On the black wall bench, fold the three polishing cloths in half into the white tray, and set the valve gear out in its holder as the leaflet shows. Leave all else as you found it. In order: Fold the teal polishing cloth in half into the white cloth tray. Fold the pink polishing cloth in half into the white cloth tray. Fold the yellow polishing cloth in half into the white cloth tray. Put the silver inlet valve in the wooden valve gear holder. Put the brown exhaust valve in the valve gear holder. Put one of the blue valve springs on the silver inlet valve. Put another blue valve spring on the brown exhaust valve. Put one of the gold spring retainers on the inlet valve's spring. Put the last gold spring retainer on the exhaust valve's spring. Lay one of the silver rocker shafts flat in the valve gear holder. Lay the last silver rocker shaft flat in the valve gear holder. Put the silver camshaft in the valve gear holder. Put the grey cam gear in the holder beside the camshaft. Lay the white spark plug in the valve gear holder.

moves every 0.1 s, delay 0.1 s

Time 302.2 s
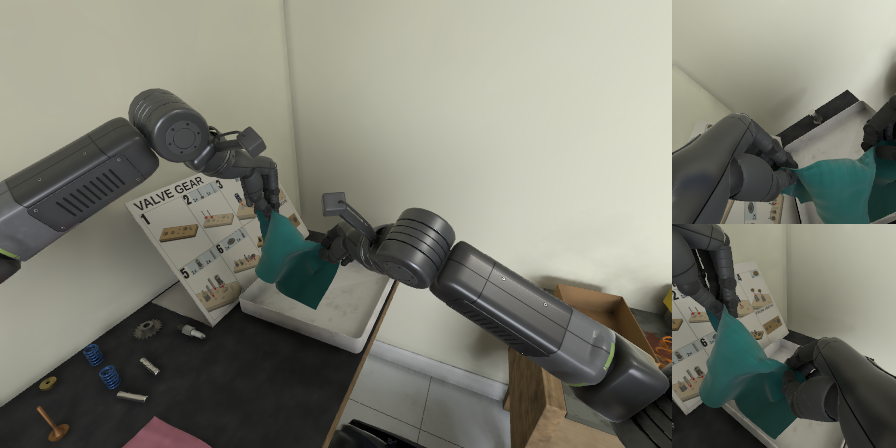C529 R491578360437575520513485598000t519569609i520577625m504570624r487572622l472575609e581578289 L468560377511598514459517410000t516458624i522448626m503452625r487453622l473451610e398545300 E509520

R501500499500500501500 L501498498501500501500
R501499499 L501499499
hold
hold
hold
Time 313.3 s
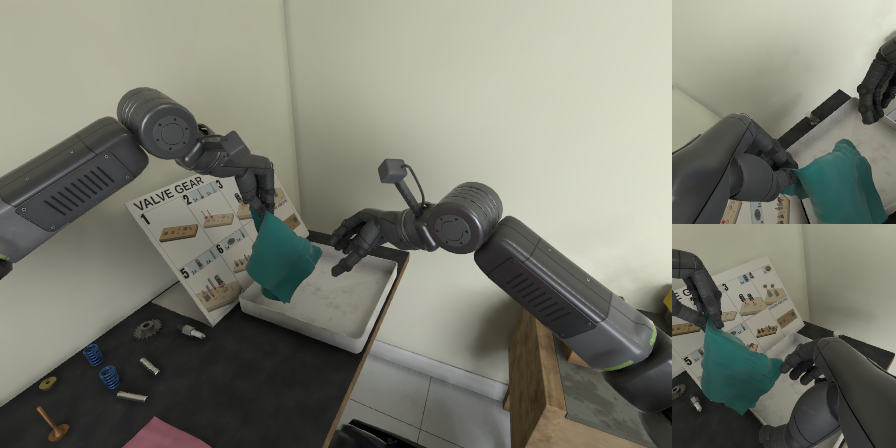C529 R499573360427569500497498600063t515508625i521586625m504586625r487587622l472588610e586576287 L466559376509598515448518416000t516458624i522448626m503452625r487453622l473451610e397547299 E509520

R499497502499498501500 L500498498501508500500
R500497503499498501500 L500498499501508500500
R499497503499499501500 L499499499500508500500
R499497503499499501500 L500499498500509500500
R499497502499498501500 L500499498500509500500
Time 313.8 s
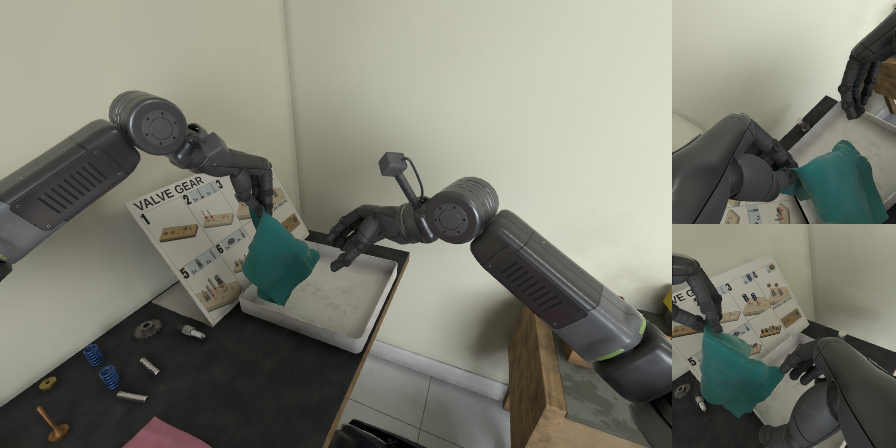C529 R498572362426568496494500600063t515508625i521586625m504586625r487587622l472588610e584575288 L465559376512598514437518424000t515457624i522448626m503452625r487453622l473451610e396548299 E509520

R499497502498498501500 L500498498500508500500
R499497503499498501500 L500498498500508500500
R499497503499498501500 L499498498500508500500
R500497503499498501500 L499499498500508501500
R500497503 L499499498500508500500
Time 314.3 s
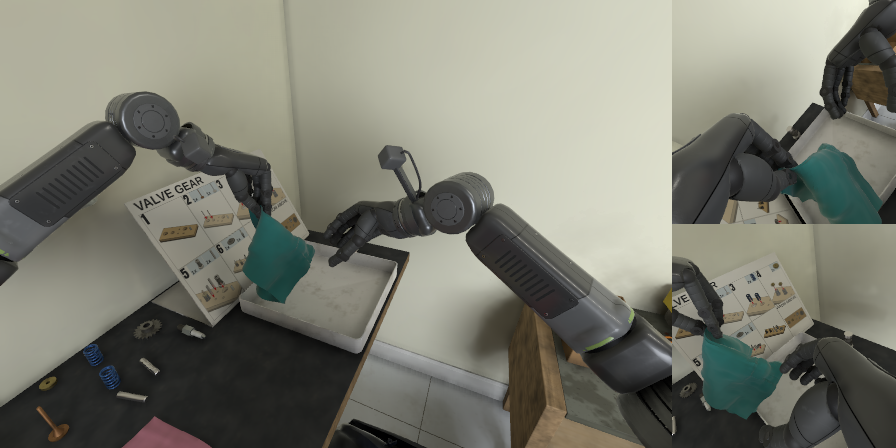C529 R497571364426566492491502600063t515508625i521586625m504586625r487587622l472588610e582574290 L465559376514598512427518434000t515457624i522448626m503452626r487453622l473451610e397549300 E509520

R499497503499499502500 L500499498500508500500
R499497502499498502500 L500499498500509500500
R499497502499498501500 L500499498500509500500
R500497502499498501500 L500498498500508500500
R499497502 L499498498500506500500
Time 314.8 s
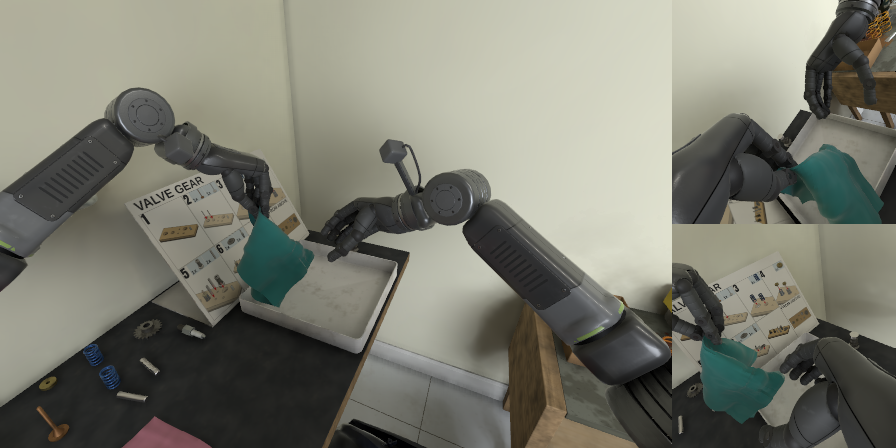C529 R496570366424565488488504599063t515508625i521586625m504586625r487587622l472588610e579574291 L464559375515598510418518445000t515457624i522448626m503452626r487453622l473451610e399550301 E509520

R499498501499499501500 L500498498500505500500
R500498500
hold
hold
hold
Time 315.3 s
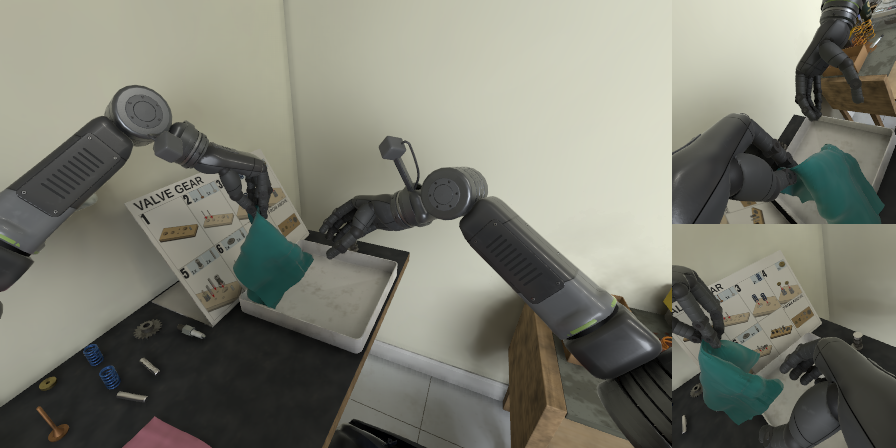C529 R496570367424564486486505599063t515508625i521586625m504586625r487587622l472588610e578573291 L464559375516598508415518451000t515457624i522448626m503452626r487453622l473451610e400550301 E509520

hold
hold
hold
hold
hold
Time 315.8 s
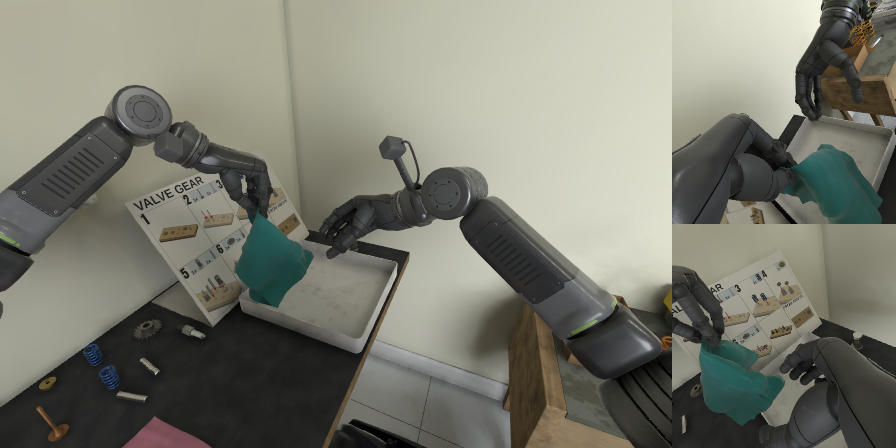C529 R496569367424564487486505599063t515508625i521586625m504586625r487587622l472588610e578573291 L464559375516598508415518451000t515457624i522448626m503452626r487453622l473451610e400550301 E509520

hold
hold
hold
hold
hold
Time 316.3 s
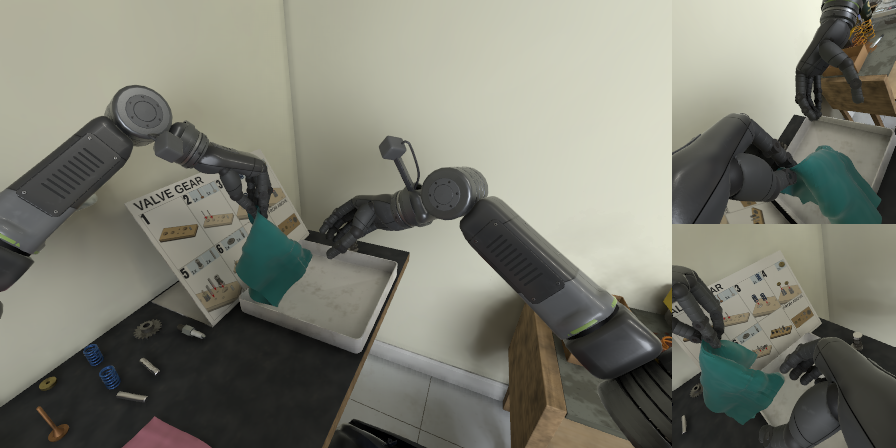C529 R496569367424564487487505599063t515508625i521586625m504586625r487587622l472588610e578573291 L464559375516598508415518451000t515457624i522448626m503452626r487453622l473451610e400550301 E509520

hold
hold
hold
hold
hold
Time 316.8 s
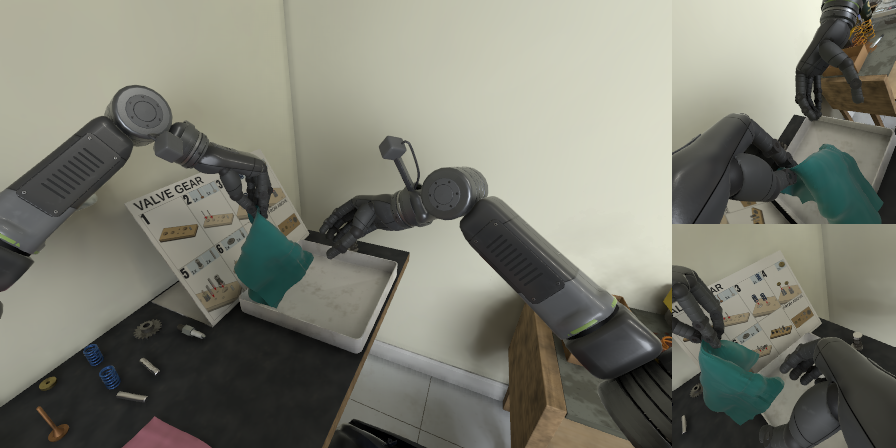C529 R496570367424564487487505599063t515508625i521586625m504586625r487587622l472588610e578573291 L464559375516598508415518451000t515457624i522448626m503452626r487453622l473451610e400550301 E509520

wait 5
R501499499500499500500 L500499496e498498499
R500499498500497500500 L500499493e495498497
R499499498500495500500 L499498490
R499499497500493501500 L498498488
R499499497500493501500 L498499486
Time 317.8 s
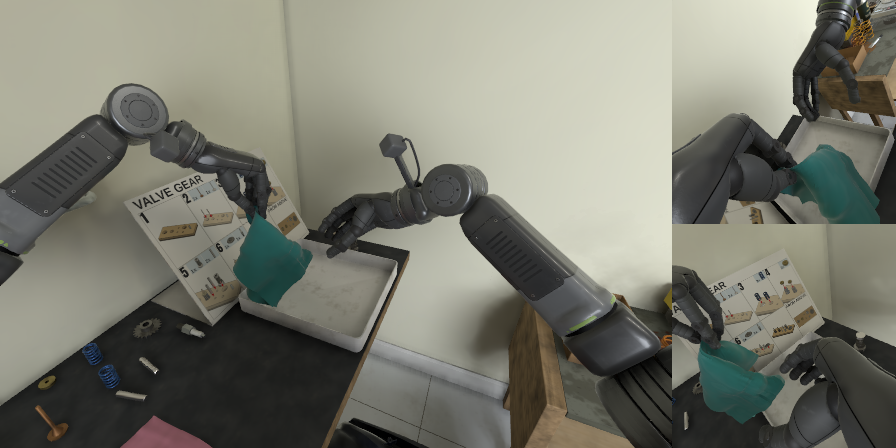C529 R495569366425564484483505598063t515508625i521586625m504586625r487587622l472588610e577572291 L463559373516598509415518451000t515457624i522448626m503452626r487453622l473451610e398549300 E509520

R499500497500493501500 L498499486
R499499497500493500500 L499498486
R500499498500493500500 L499498486
R499499498500493501500 L498499486
R498500497500493501500 L498499486
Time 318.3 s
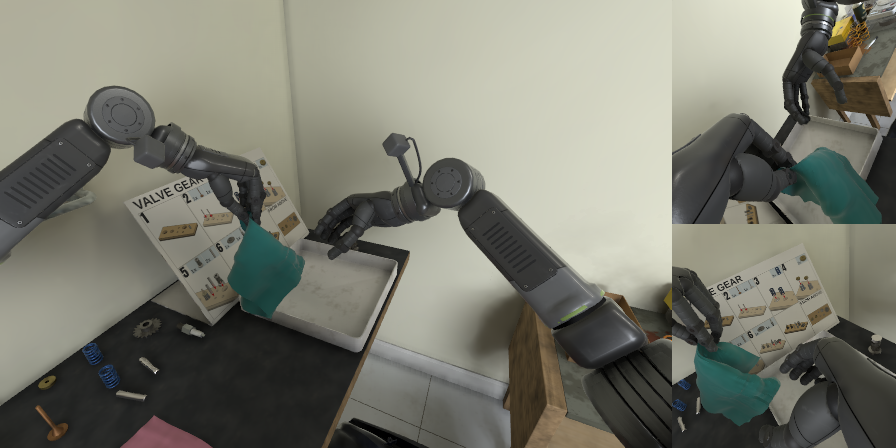C529 R495569365427563475471505596063t515508625i521586625m504586625r487587622l472588610e574572292 L462559367516598509415518451000t515457624i522448626m503452626r487453622l473451610e393551297 E509520

R498500497500493501500 L498498486
R498500497500493500500 L499498486
R497501497499494500500 L499499488
R496502496499494500500 L499499489
R494504496500495501500 L499499489
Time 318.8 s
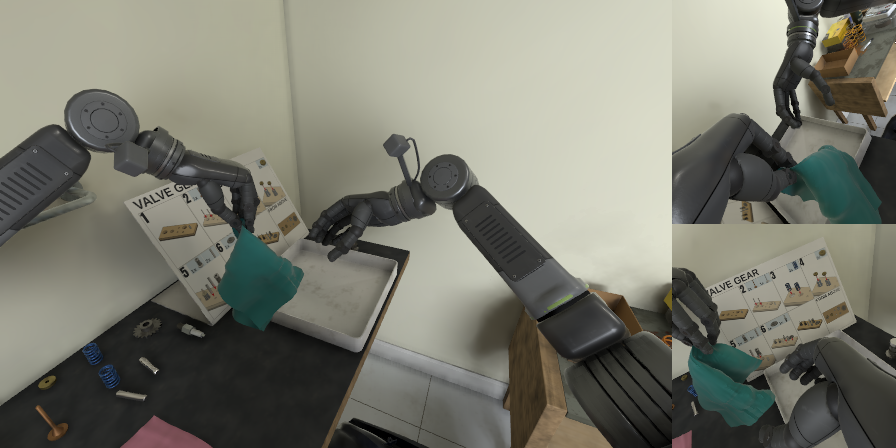C529 R493570364430562466460505591063t515508625i521586625m504586625r487587622l472588610e570571294 L461559361516598509415518451000t515457624i522448626m503452626r487453622l473451610e389552293 E509520

R493505495500495500500 L499498489
R492506495500496500500 L499499490
R491505494500495500500 L499498491
R491506494500495501500 L499499491
R491505494500496501500 L500498491
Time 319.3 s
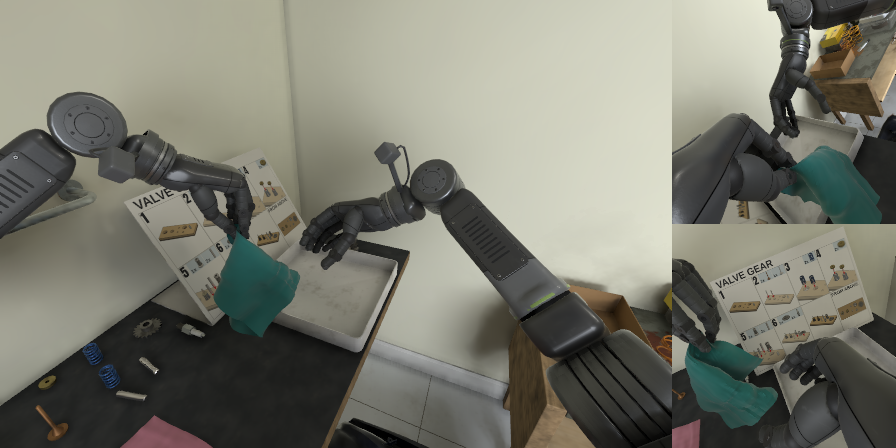C529 R489573362433562459452506588063t515508625i521586625m504586625r487587622l472588610e565571294 L460559356516598509415518451000t515457624i522448626m503452626r487453622l473451610e386552291 E509520

R492504495500497500500 L500499492
R495503496500498500500 L500498494
hold
R500500498500499500500
Re500495501 L501499498
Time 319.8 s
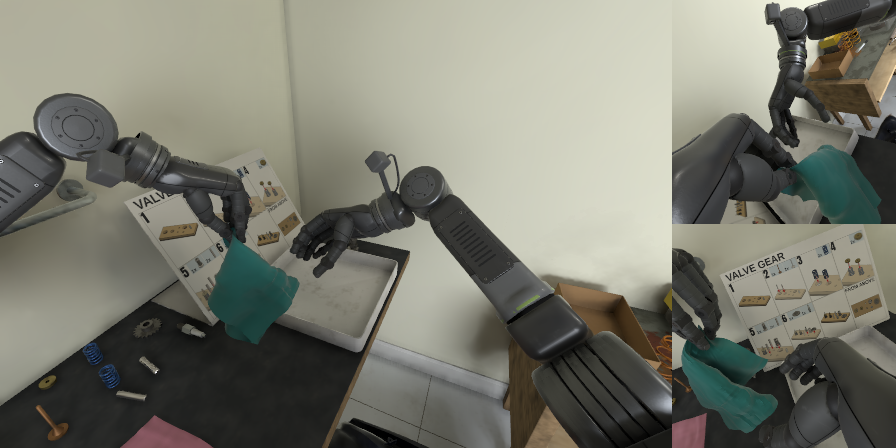C529 R486575361434561456448506585063t515508625i521586625m504586625r487587622l472588610e563572295 L459559354516598509415518451000t515457624i522448626m503452626r487453622l473451610e385552289 E509520

hold
hold
L501498499
hold
hold
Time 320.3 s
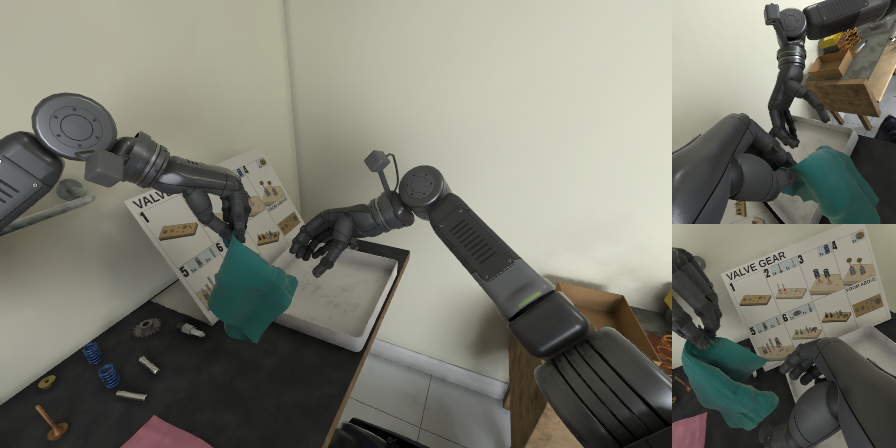C529 R486575360435561455447506585063t515508625i521586625m504586625r487587622l472588610e563571295 L459558353516598508415518451000t515457624i522448626m503452626r487453622l473451610e385552289 E509520

hold
hold
hold
hold
hold
